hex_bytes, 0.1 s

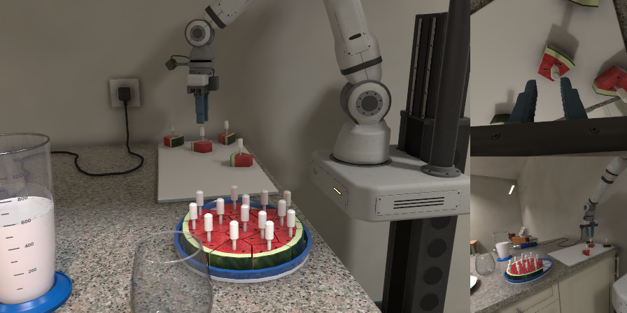R -92 217 1133, 0 100 -1, 21 1 98, 28. Camera 323, 0 28 96, 100 1 0

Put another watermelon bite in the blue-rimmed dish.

80B8148068147F780EBF1
